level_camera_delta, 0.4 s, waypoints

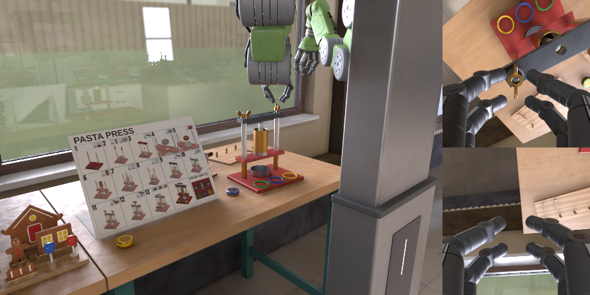R 364 125 1583, -13 97 20, -83 0 -55, 22, tips 18 -19 146, 18 19 147, -18 19 147, -18 -19 147. L 209 205 1336, 1 100 -1, -100 1 -4, 22, tips 18 19 147, 18 -19 146, -18 -19 146, -18 19 146. Base. Camera 509, -1 28 96, 100 2 0

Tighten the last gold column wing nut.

R500500500500498500501i500500500m500500500r500499500 L500494500500500500501t500499500i500500500m500500500r500499500 B501500500
